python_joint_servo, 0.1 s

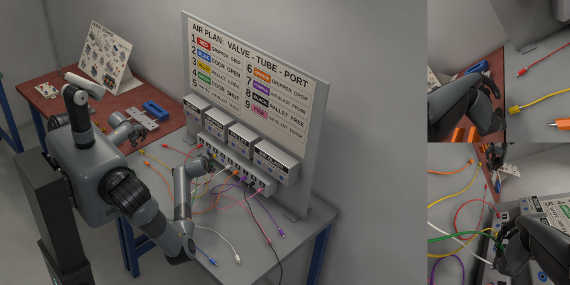R joints 18 22 -47 107 7 -45 -25, 574 31 122, 67 -5 -74, 23 96 15, 1, tips 16 33 107, 25 57 109, 6 45 63, -14 43 56. L joints -15 15 9 115 5 -68 23, 449 436 48, 1 -1 -100, -89 -46 0, 9, tips 17 -28 107, 26 -64 109, 6 -44 75, -13 -40 67. Torso joints 762. Base. Camera -334 -1164 1485, 47 61 -63, 79 -61 0
right.servo_j([0.318, 0.377, -0.818, 1.867, 0.127, -0.786, -0.434])
right.gripper.move(0.001)
right.move_thumb(0.016, 0.033, 0.107)
right.move_index(0.025, 0.057, 0.109)
right.move_middle(0.006, 0.045, 0.063)
right.move_ring(-0.014, 0.043, 0.056)
left.servo_j([-0.258, 0.268, 0.158, 2.014, 0.079, -1.185, 0.408])
left.gripper.move(0.009)
left.move_thumb(0.017, -0.028, 0.107)
left.move_index(0.026, -0.064, 0.109)
left.move_middle(0.006, -0.044, 0.075)
left.move_ring(-0.013, -0.040, 0.067)
torso.move(0.762)
base.move(0.000, 0.000, 0.000)

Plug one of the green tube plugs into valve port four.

right.servo_j([0.430, 0.378, -0.855, 1.740, 0.292, -0.695, -0.511])
right.gripper.move(0.000)
right.move_thumb(0.020, 0.046, 0.100)
right.move_index(0.024, 0.045, 0.102)
left.servo_j([-0.259, 0.268, 0.159, 2.015, 0.081, -1.186, 0.407])
left.move_middle(0.006, -0.044, 0.074)
left.move_ring(-0.013, -0.040, 0.066)
